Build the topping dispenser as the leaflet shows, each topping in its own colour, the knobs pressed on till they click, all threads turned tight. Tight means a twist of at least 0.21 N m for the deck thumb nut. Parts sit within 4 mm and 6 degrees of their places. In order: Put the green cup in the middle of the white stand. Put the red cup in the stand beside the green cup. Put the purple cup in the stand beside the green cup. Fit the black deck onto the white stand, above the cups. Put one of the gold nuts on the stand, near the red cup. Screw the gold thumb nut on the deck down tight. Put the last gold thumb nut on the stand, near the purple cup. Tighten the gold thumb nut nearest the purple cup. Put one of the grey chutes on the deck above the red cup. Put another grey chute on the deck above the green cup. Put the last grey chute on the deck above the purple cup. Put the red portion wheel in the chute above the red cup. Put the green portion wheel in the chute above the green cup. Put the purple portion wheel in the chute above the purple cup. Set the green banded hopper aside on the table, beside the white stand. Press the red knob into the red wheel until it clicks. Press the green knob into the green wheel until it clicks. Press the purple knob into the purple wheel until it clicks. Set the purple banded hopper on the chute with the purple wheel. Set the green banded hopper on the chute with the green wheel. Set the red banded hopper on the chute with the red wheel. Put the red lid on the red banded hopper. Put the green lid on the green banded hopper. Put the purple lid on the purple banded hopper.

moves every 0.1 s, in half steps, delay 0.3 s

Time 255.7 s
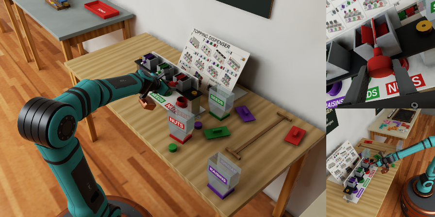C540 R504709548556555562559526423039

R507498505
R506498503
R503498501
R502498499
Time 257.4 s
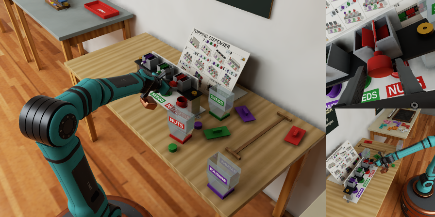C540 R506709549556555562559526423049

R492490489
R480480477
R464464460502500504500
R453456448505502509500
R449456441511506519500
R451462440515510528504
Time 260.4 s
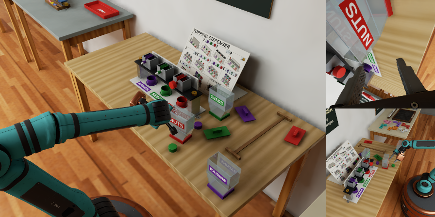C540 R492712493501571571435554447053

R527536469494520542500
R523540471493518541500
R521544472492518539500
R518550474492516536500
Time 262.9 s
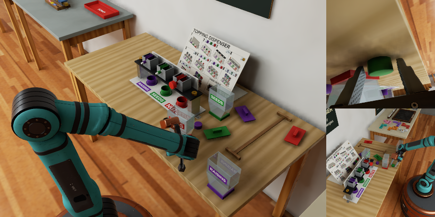C540 R503746480476571566406500467053

R497498499500500500460
R497498499500500500490
R497498499500500500490
R500498500500500500490
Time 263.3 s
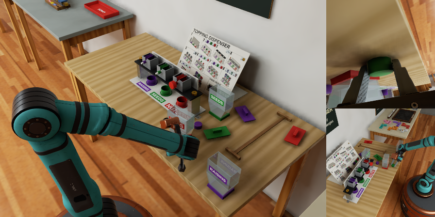C540 R503746480476571566406500467039

hold
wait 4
R499484498
R498466501
R492440507502496492500
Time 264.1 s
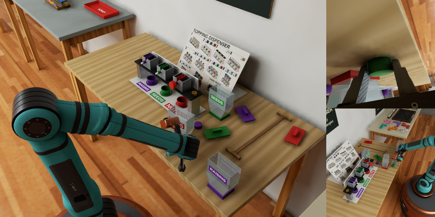C540 R503746480476571566406500467039

R484424516503492485500
R472420529506486474500
R465428540507482467500
R461442544508480461500
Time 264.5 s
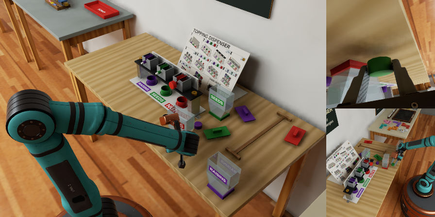C540 R502740481477571566406502466039

R460452547507478459500
R460460547506478460500
R461462549506478460500
R459466550504478461500
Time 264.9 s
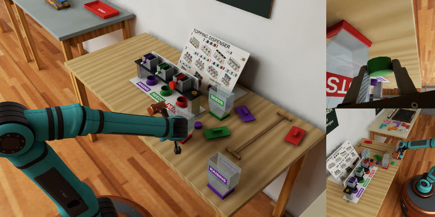C540 R496728488485573567413522456039

R460468552503478460500
R461472553503478460500
R460472556501478461500
R460476556501478461500
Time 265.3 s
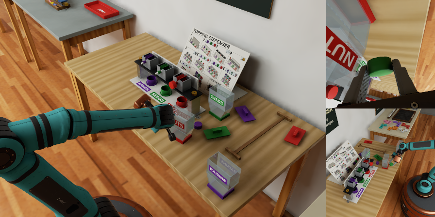C540 R489722497494574567428543446039

R461478558498478460500
R465480560498476460500
R468482563497476461500
R469486565495478462500
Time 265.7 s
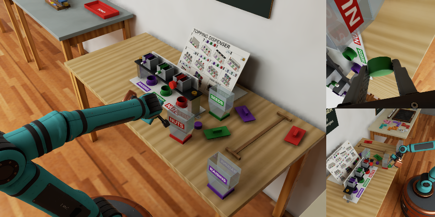C540 R482717507504574567449559437039

R470488566494478460500
R473490567494478460500
R476490568492476461500
R478490569492478461500
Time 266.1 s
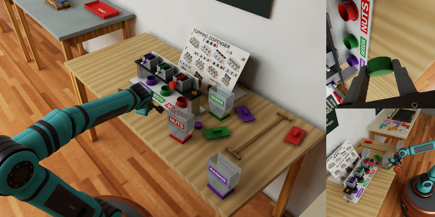C540 R477715519513574566474567430039

R481492570490478462500
R484490570490478462500
R487490571488478461500
R491488571488478461500
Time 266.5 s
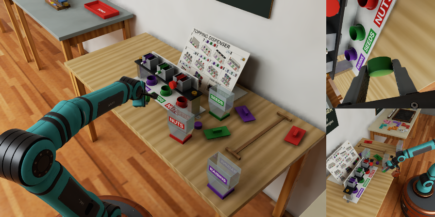C540 R473713531522573564501566425039

R494488572486478462500
R498490572486480462500
R501490572484480463500
R506488574484480463500
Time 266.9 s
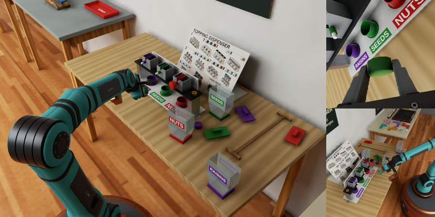C540 R471712544531572563527556422039

R515488576483482466500
R526490572486484471500
R536492565490488478500
R538492548495494487500
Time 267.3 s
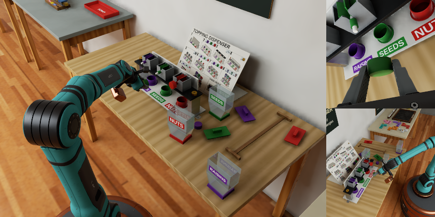C540 R471710558539570560548540422039

R533494532
R520496516
hold
hold
